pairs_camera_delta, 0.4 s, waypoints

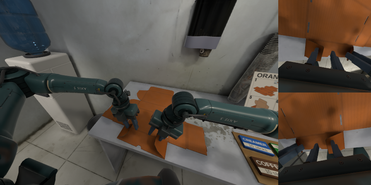R 72 185 404, -27 72 64, 88 46 -14, 40. L -35 160 440, 26 85 46, 89 -3 -46, 40. Base. Head 15 35. Camera 444, 0 -81 -58

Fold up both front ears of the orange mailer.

R: position x=-8 y=+23 z=+19 rotation rx=+4.9 ry=-6.7 rz=+9.4 | L: position x=+7 y=+27 z=+14 rotation rx=-4.8 ry=+7.1 rz=-9.4 | base forward=+0 left=+0 turn_left=+0.0
